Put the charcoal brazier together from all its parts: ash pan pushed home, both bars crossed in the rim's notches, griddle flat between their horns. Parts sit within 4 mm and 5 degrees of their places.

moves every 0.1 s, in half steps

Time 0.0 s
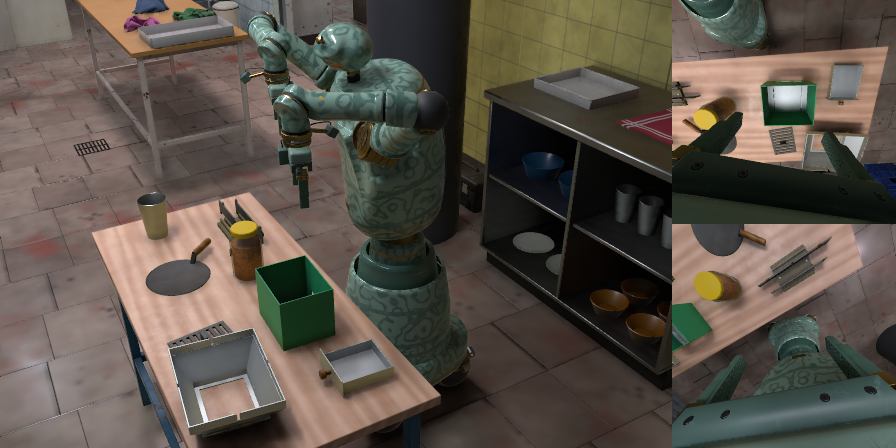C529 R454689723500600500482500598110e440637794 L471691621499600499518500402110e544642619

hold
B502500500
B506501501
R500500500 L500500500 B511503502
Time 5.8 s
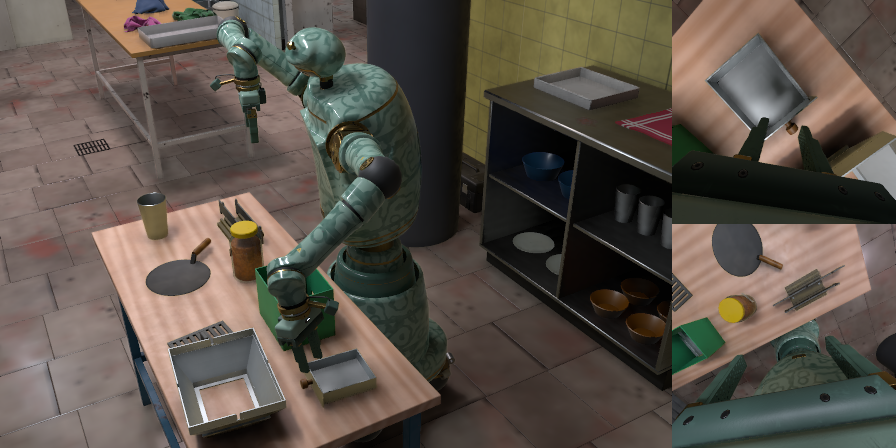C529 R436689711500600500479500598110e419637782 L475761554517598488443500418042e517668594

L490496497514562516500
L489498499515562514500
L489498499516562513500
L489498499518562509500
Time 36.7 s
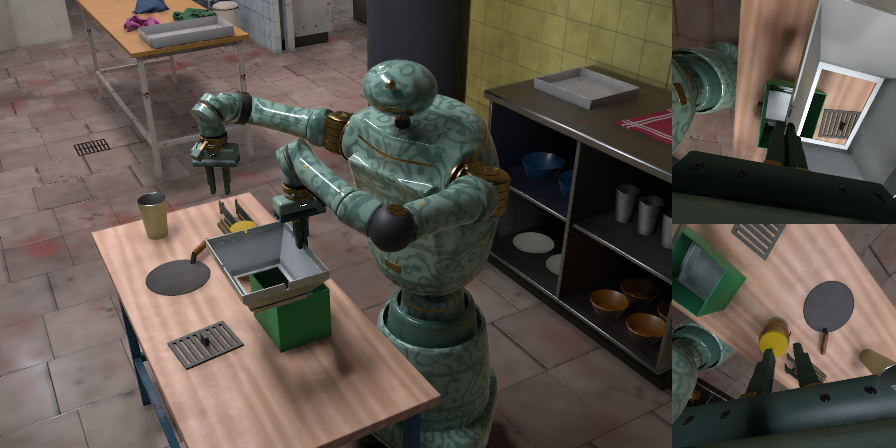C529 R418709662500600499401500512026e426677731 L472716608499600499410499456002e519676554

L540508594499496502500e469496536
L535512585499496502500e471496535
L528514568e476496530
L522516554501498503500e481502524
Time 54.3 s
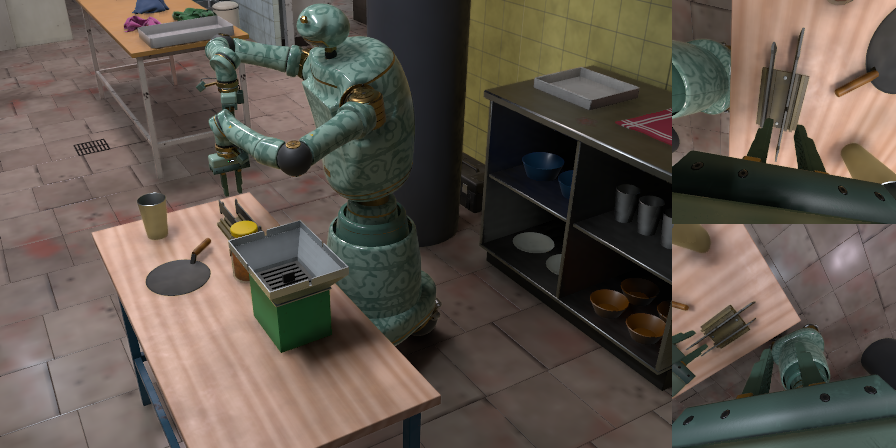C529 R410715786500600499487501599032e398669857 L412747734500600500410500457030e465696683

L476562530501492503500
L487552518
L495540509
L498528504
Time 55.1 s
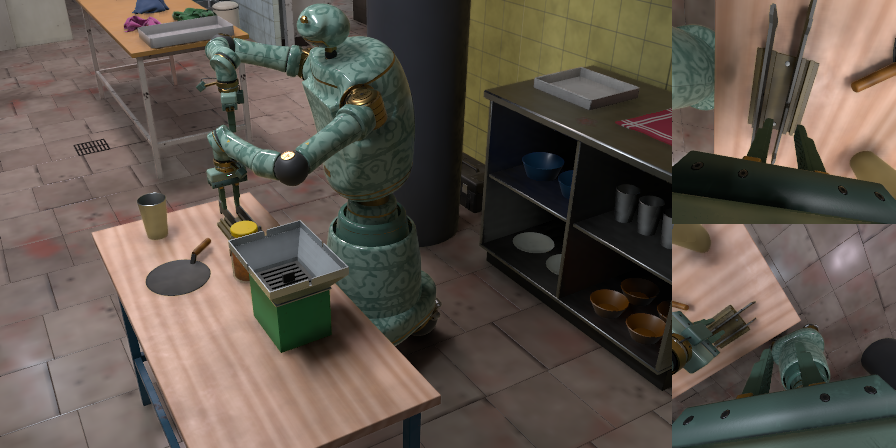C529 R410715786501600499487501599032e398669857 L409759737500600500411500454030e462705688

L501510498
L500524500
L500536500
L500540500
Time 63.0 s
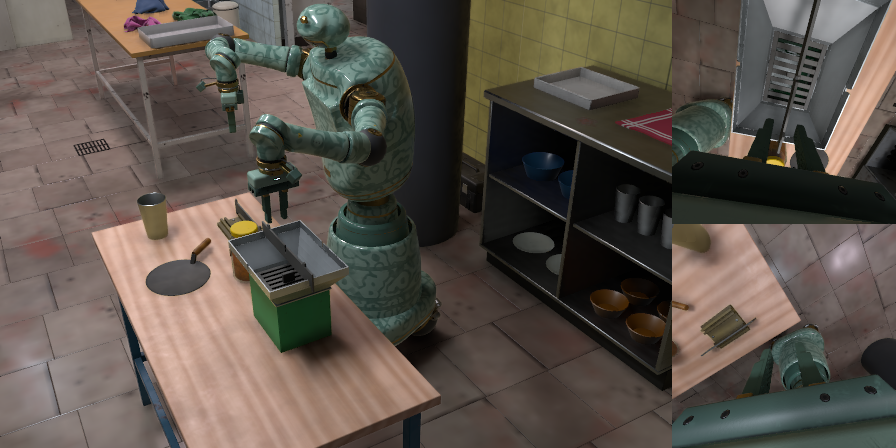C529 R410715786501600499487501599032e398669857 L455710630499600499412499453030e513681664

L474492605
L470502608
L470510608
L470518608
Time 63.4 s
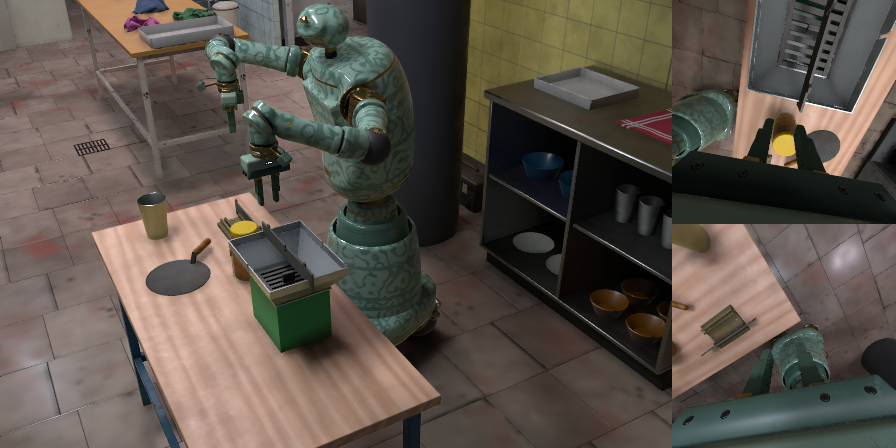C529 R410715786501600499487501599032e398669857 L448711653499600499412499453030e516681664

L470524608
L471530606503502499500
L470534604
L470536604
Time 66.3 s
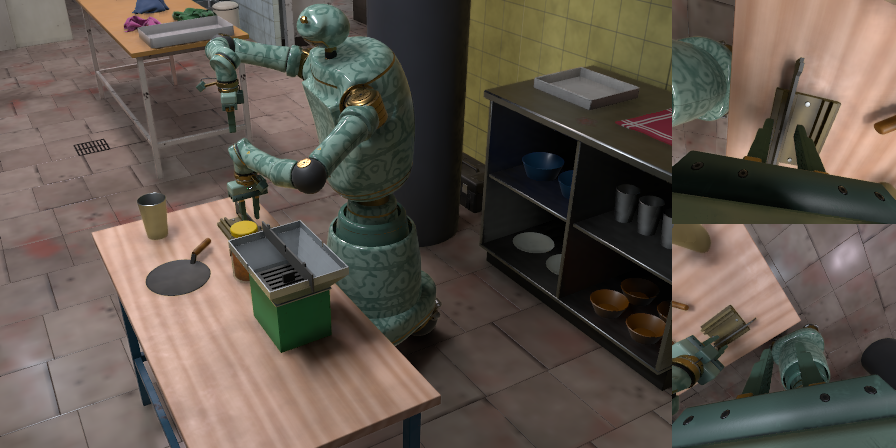C529 R410715786501600499487501599032e398669857 L424768731500600500411500454030e474707679

L500518500500500500470
hold
hold
hold
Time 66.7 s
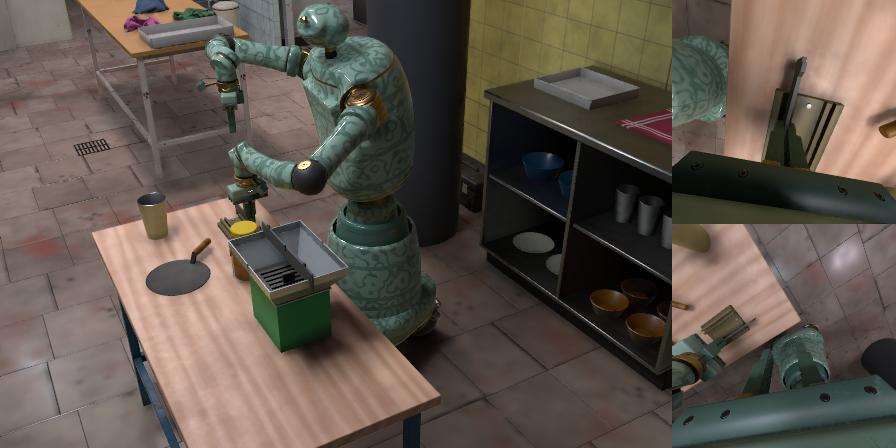C529 R410715786501600499487501599032e398669857 L424770731500600500411500454004e474708679

L503490499
L503478499
L501456498499500502500
L502432496
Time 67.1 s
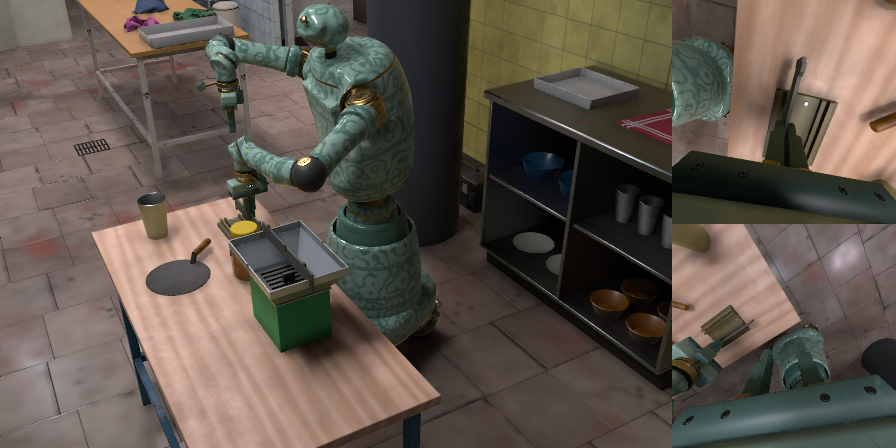C529 R410715786501600499487501599032e398669857 L424764731499600500411499454004e474706679

L507412486500494500500
L514402467500486500500
L520402447500478500500
L525410432500474500500
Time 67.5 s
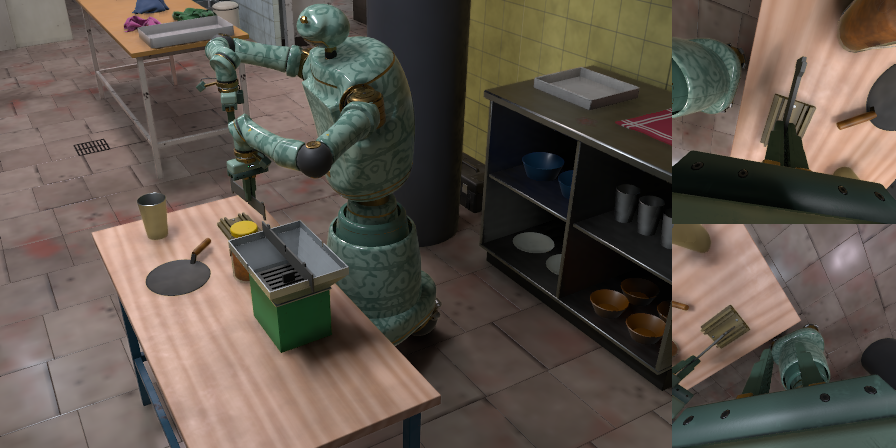C529 R410715786501600499487501599032e398669857 L427744722499600499417499444004e479693674

L530420423501470498500
L533426418501466498500
L533430413500464500500
L533436409500464500500
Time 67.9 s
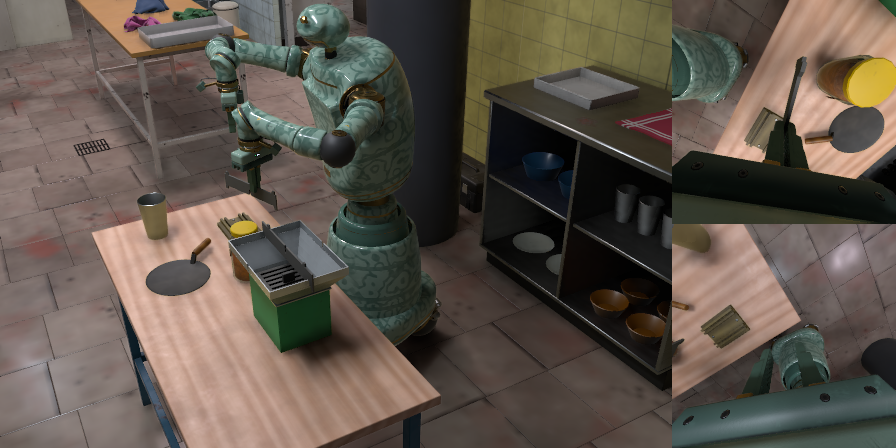C529 R410715786501600499487501599032e398669857 L434729704499600500433499426004e494683667

L533440407500464500500
L534442405500462500500
L535446404500460500500
L536448402500460500500
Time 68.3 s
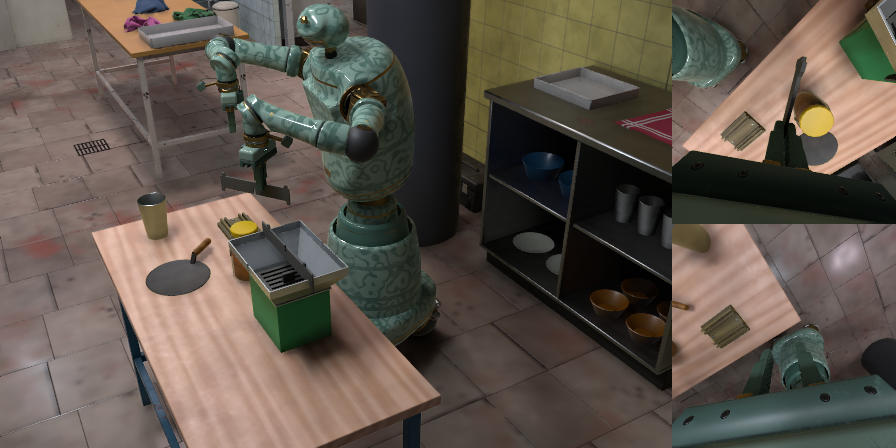C529 R410715786501600499487501599032e398669857 L441717684500600500456500410004e508679665

L537450400499462502500
L537454400499462502500
L538458398500460500500
L539462396498458499500
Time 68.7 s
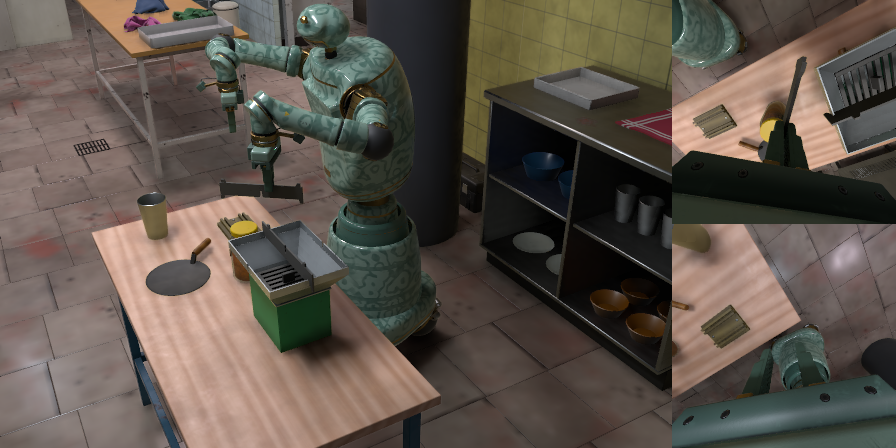C529 R410715786501600499487501599032e398669857 L449708662499600500484500401004e517678665

L537468396498458499500
L538474394500458500500
L539484392499458502500
L541494393497458501500
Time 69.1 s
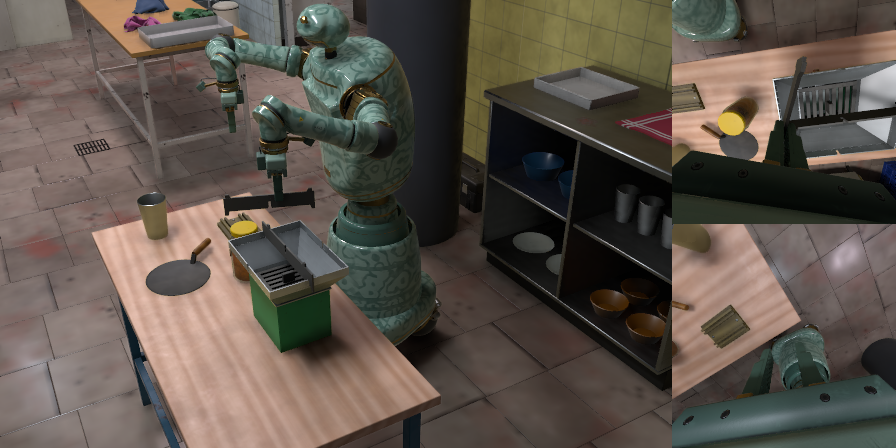C529 R410715786500600499487501599032e398669857 L458704640499600500515501401004e520677665

L540504395498458499500
L536512402498460499500
L531518417497466501500
L524524434497474501500
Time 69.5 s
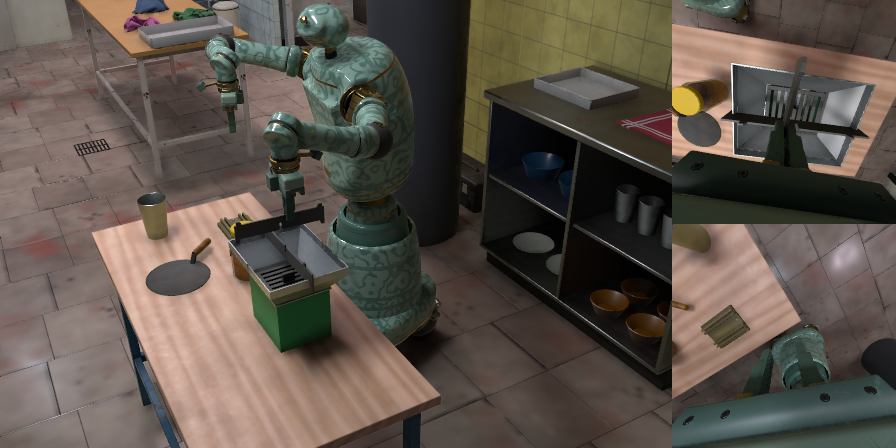C529 R410715786500600499487501599032e398669857 L465708620500600500541500409004e517677665

L518524455497484501500
L511522474500490500500
L506514488
hold
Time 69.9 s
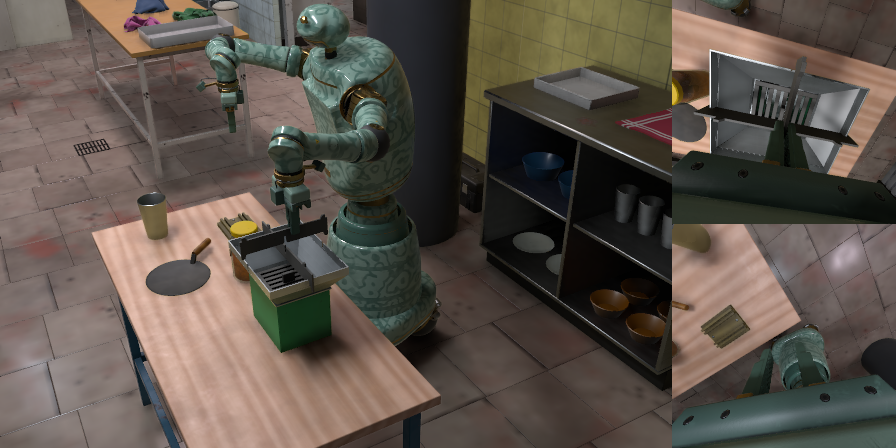C529 R410715786501600499487501599032e398669857 L467713615500600501546501411004e515678665

L502498501497500501500
L501498503
hold
hold
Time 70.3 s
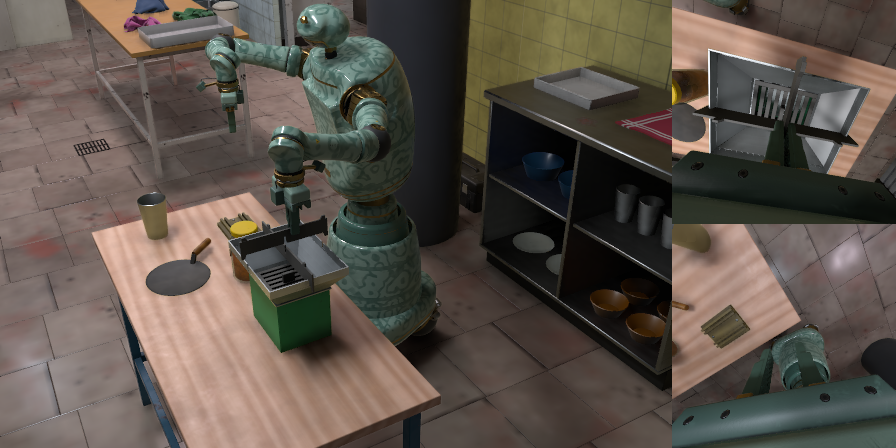C529 R410715786501600499487501599032e398669857 L467713615500600500546500411004e516679665

L502506501
L501514503
L501524503
L501530503
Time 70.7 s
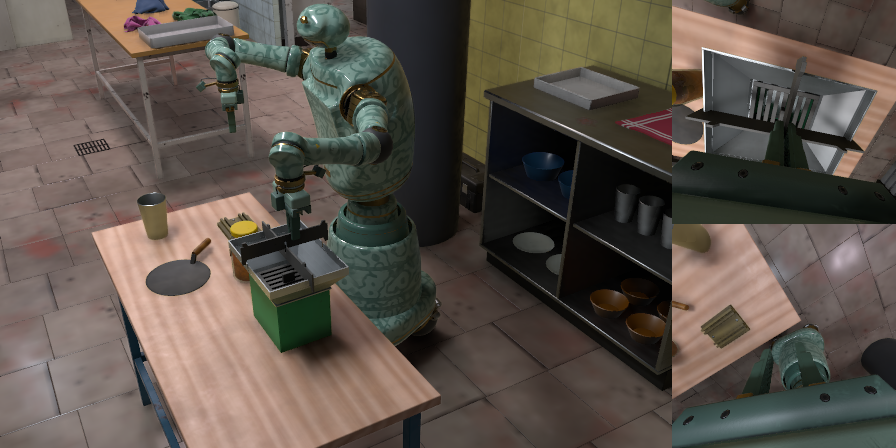C529 R410715786501600499487501599032e398669857 L467717615500600499546500411004e517680664

L499532502
L500530500
L502522501
L502514501
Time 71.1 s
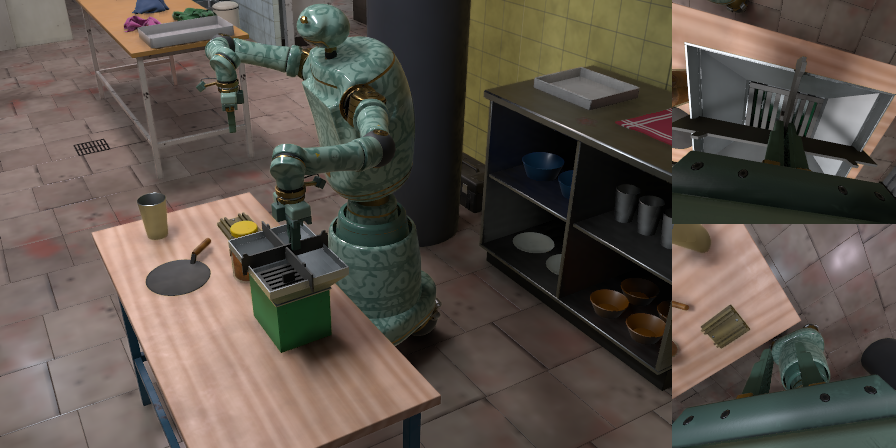C529 R410715786501600499487501599032e398669857 L466724615500600499546500411004e518682664

L502506501
hold
hold
L500498500
hold
hold
L502498501
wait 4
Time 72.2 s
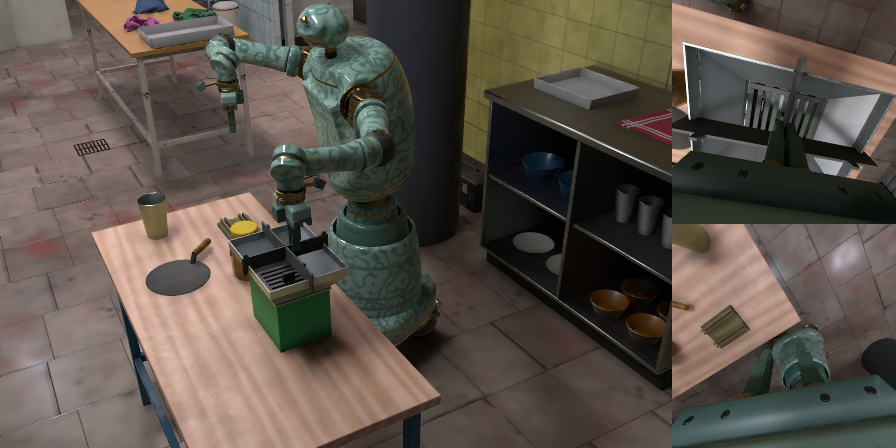C529 R410715786501600499487501599032e398669857 L467724615500600500546500411004e519683664

L500496500500500500522
L500498500
hold
hold
hold
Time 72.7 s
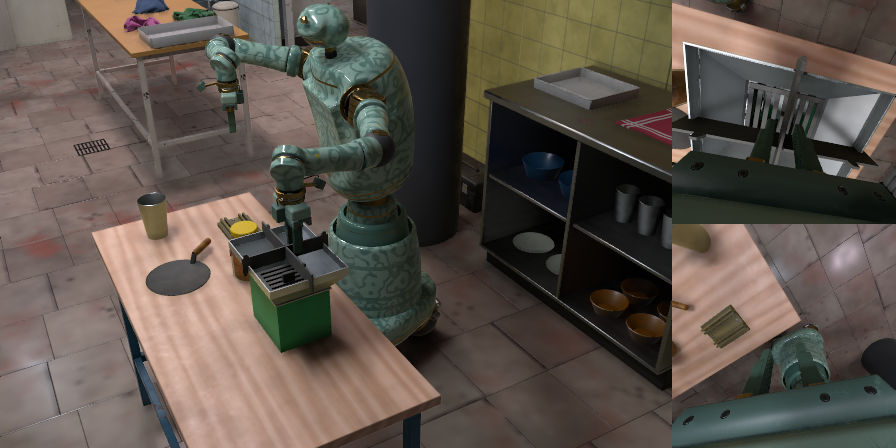C529 R410715786501600499487501599032e398669857 L466724615500600500546500411026e518682664

L501492503
L501482503
L498466504
L496450504498504499500
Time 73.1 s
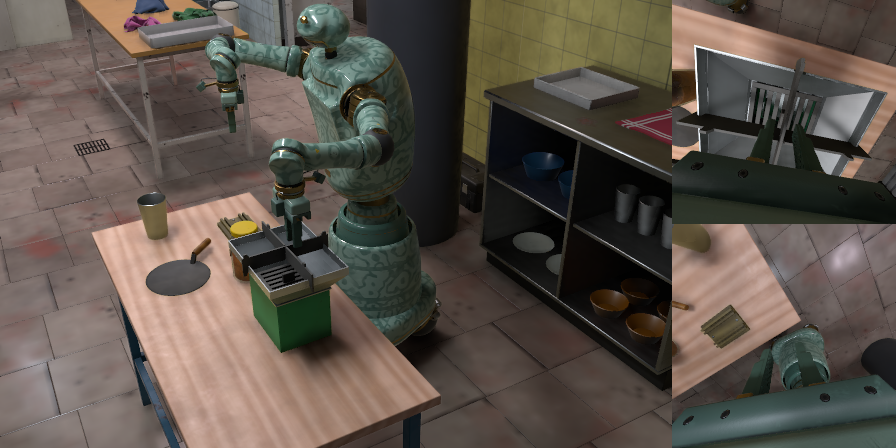C529 R410715786501600499487501599032e398669857 L466720616500600500546500411026e518681664

L479446514501516494500
L458456526505530487518
L440470539505544480500
L429480547505554478500
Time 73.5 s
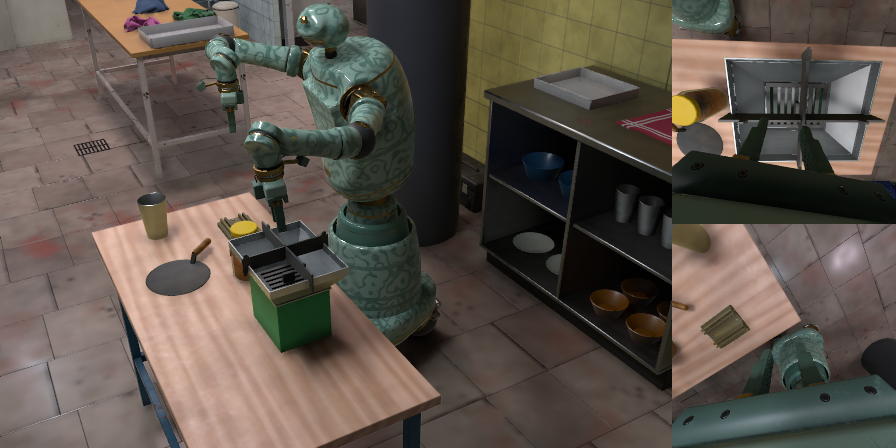C529 R410715786500600499487501599032e398669857 L456711622511599501522499402044e506677665

L427488551504558475500e416472520
L426494552502558474500e419468526
L428498553497558474500e427472528
L430504554495558475500e438482529
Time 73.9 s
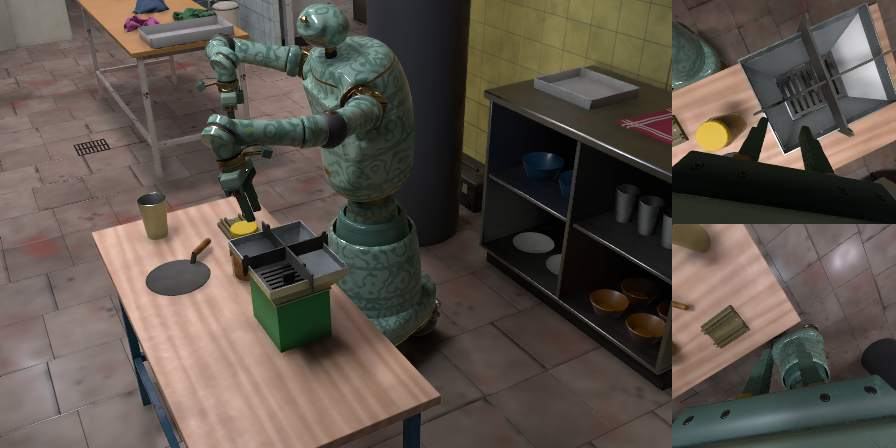C529 R410715786500600499487501599032e398669857 L440710633529595492478499403044e489671670

L433510553494558477500e444492527
L434516554491558478500e447498525
L435520557488560478500e459500524
L436524560485560481500e461506520
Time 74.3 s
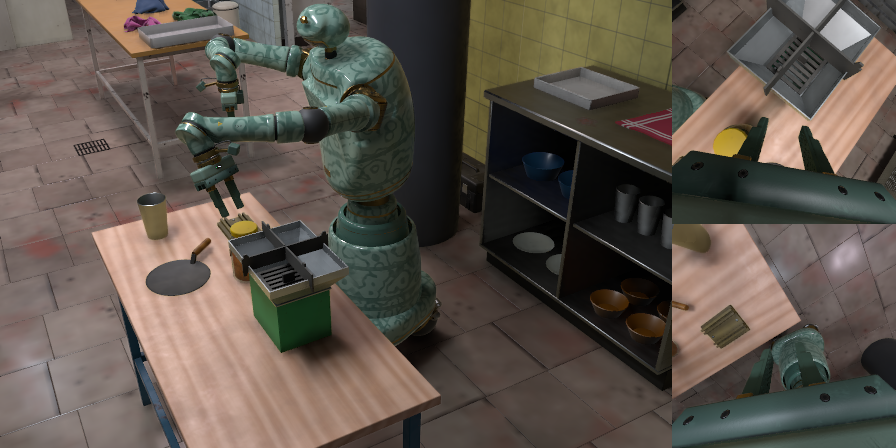C529 R410715786500600499487501599032e398669857 L426714645536588470438499422044e477670676

L435530561484558483500
L435534561481558484500
L436538564480558486500
L437542567479558489500
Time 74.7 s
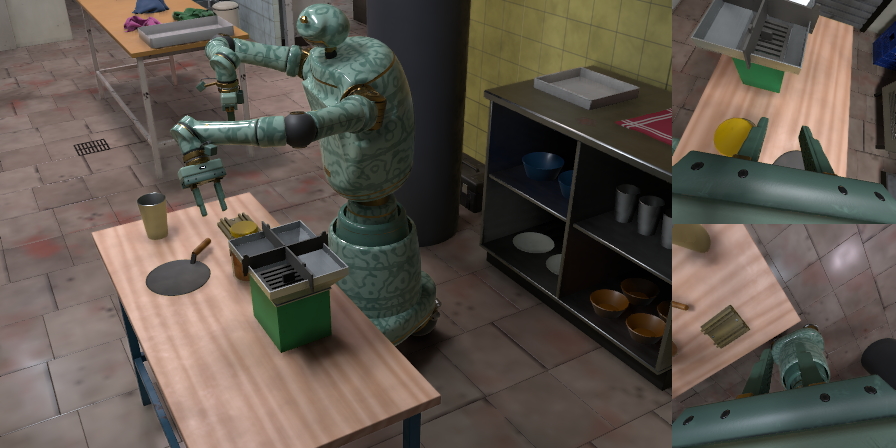C529 R410715786501600499487501599032e398669857 L411722659528578444410500456044e469674681

L441548569477558493500
L442554570478558495500
L444560570478556495500
L447564570479552498500
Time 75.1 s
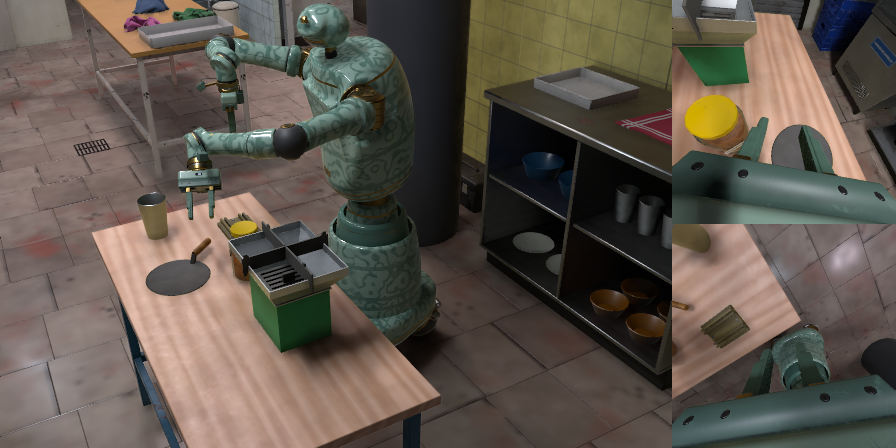C529 R410715786501600499487501599032e398669857 L399734674502565424400500497044e463684684

L451570567479548501500
L457576563480546503500
L465578556485540504500
L471578548488534505500
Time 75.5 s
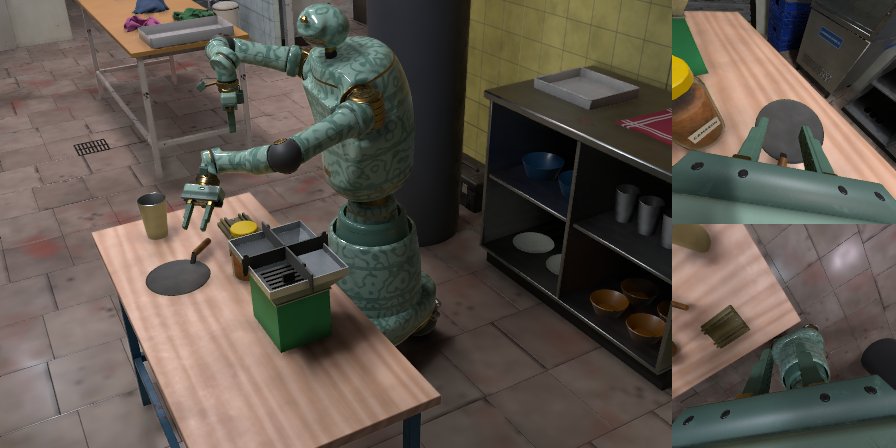C529 R410715786500600499487501599032e398669857 L389750687476555420404500528044e459697690

L478570534491524504500
L487558521494514504500
L495546509497506501500
L499534506500504500500
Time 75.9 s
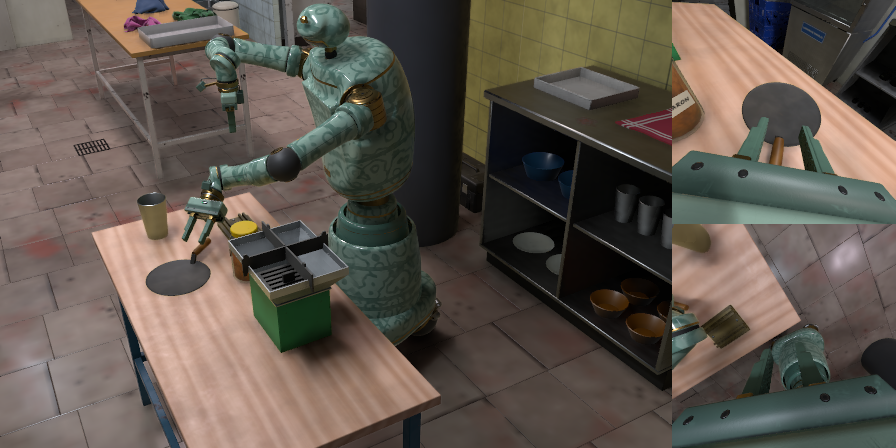C529 R410715786500600499487501599032e398669857 L387762691468551420407500538044e457705694

L500520500
L500508500
hold
hold
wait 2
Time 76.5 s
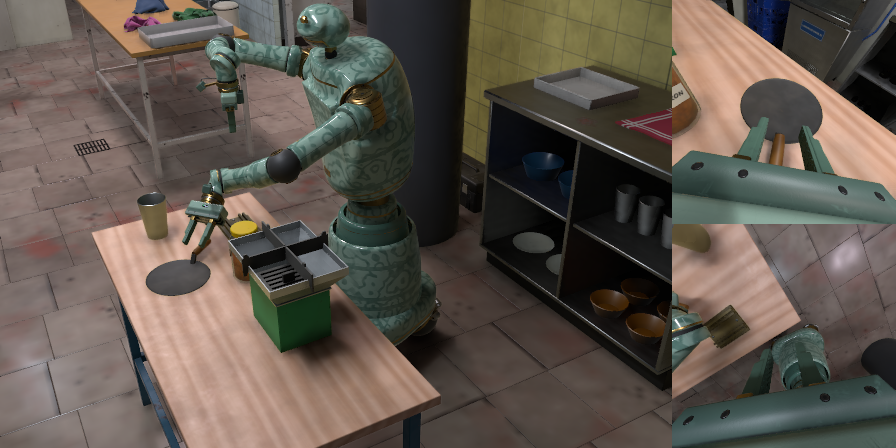C529 R410715786501600499487501599032e398669857 L387764691467552421408500538044e457706694

hold
L501498498
L502498496
hold
hold
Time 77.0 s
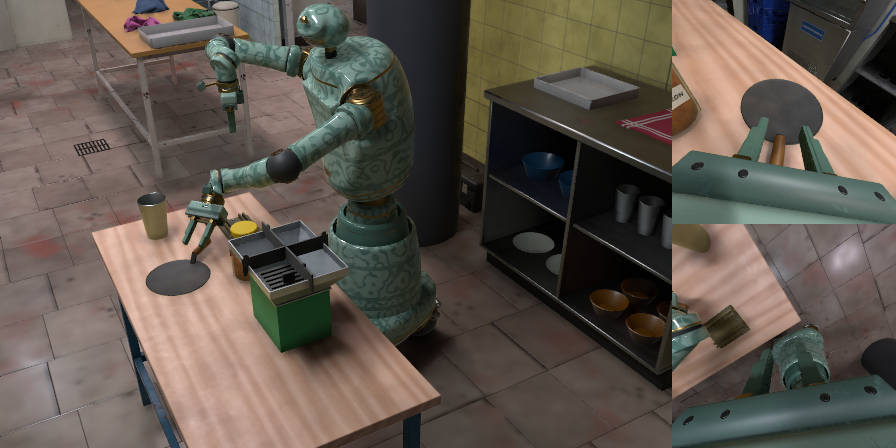C529 R410715786501600499487501599032e398669857 L387764691467552421408500538044e457706694

L502500501499500502500
L502510501
L502520501
L500532500
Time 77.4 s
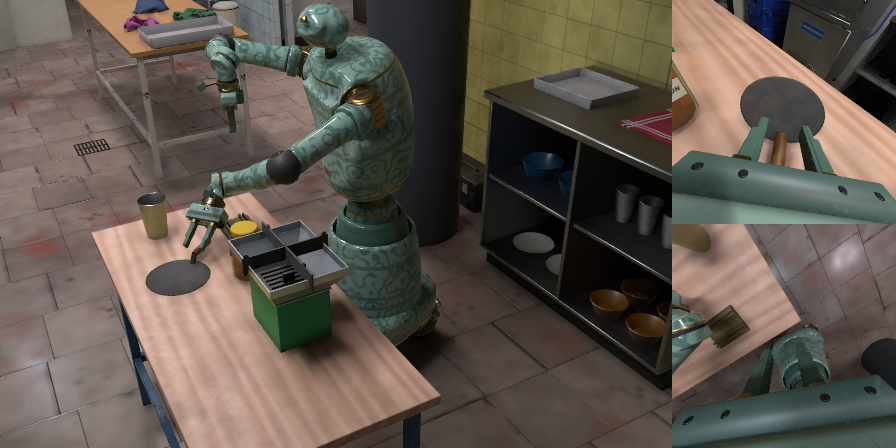C529 R410715786501600499487501599032e398669857 L387767691467551421408499538044e457707695

L499538497
L497532492499500502500
L496520485
L495508484
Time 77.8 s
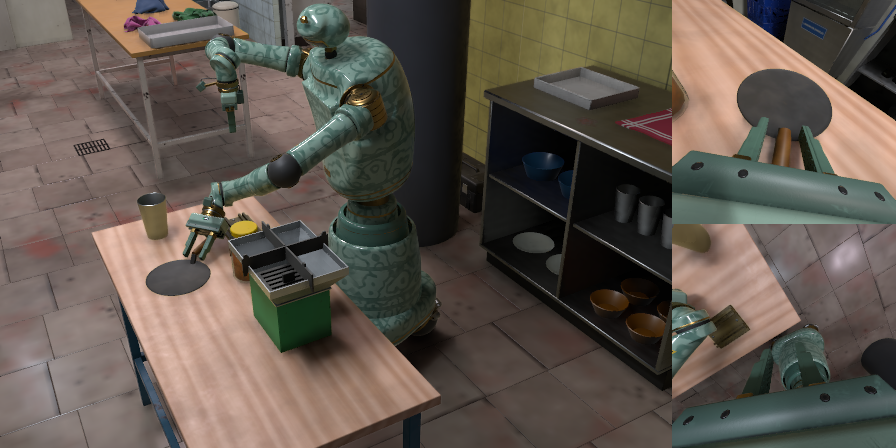C529 R410715786501600499487501599032e398669857 L386774688467550420407499538044e457711697

L496500487
L497498492
hold
hold
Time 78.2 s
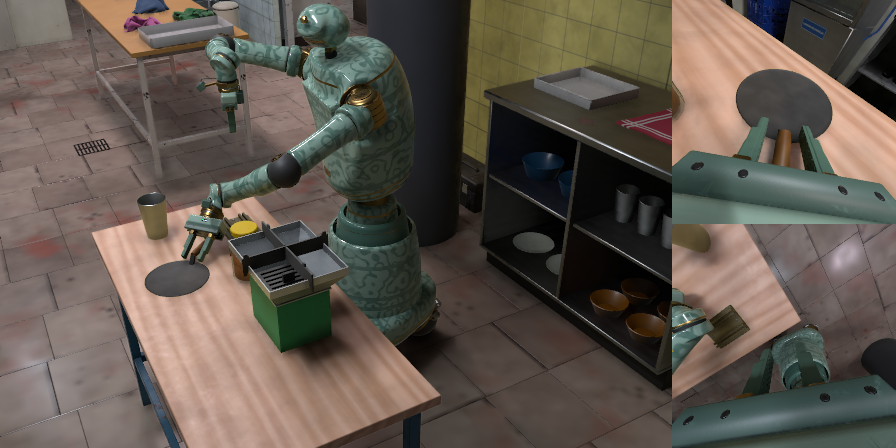C529 R410715786501600499487501599032e398669857 L385774687467551420408499538044e457711696

L500498500500500500460
L500498500500500500460
L500498500500500500463
hold
hold
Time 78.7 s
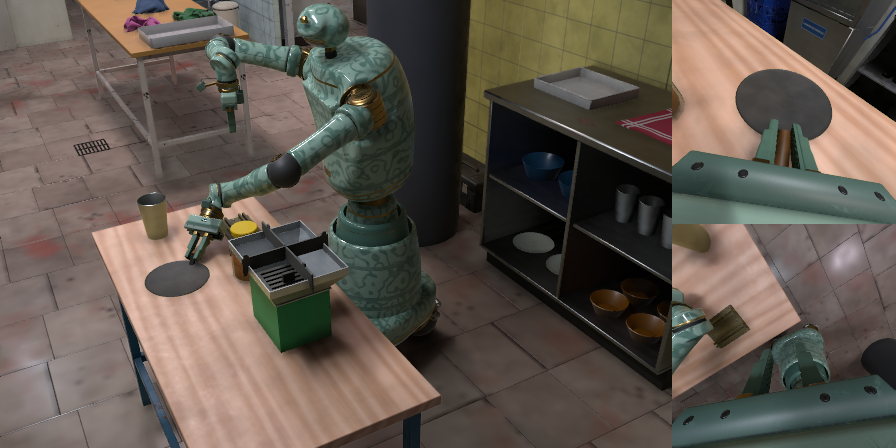C529 R410715786501600499487501599032e398669857 L385774687467551420408499538018e457711697

L502490501
L502482501
L500468500
L500460500
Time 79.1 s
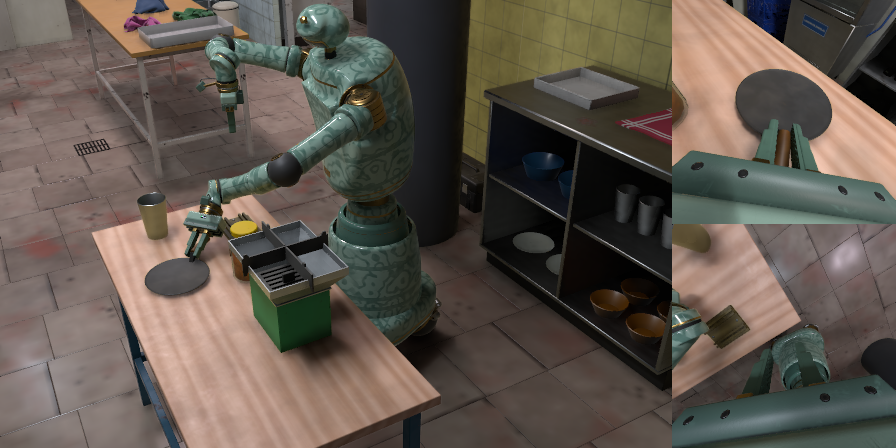C529 R410715786501600499487501599032e398669857 L385770687467553421407499538018e457709695

L502464501
L502472501
L500482500495500502500
hold
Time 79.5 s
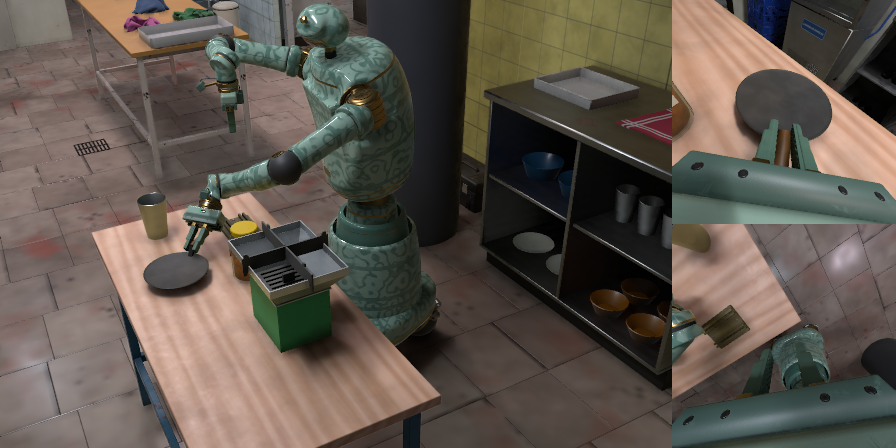C529 R410715786501600499487501599032e398669857 L385766687467552421407499538018e458707694

hold
hold
L504478500494500504500
L504460500
